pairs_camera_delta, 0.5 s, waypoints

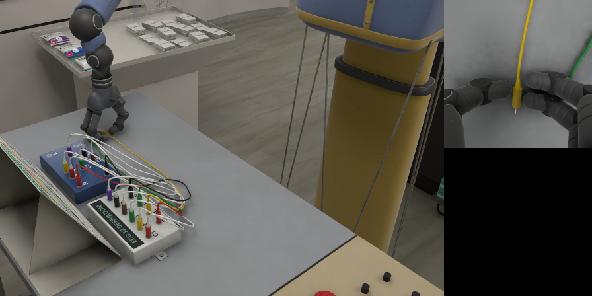R -356 -37 1584, -3 84 54, -65 39 -65, 15, tips 0 -20 158, 15 18 159, -15 18 159. Base. Camera 836, 3 -84 -54

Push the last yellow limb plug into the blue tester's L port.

position x=-1 y=+2 z=+2 rotation rx=+0.1 ry=+0.1 rz=+0.0 grip=-8 thumb thumb_x=+0 thumb_y=+4 thumb_z=+1 index index_x=+0 index_y=-4 index_z=+1 middle middle_x=+0 middle_y=-4 middle_z=+1 | base forward=+0 left=+0 turn_left=+0.0
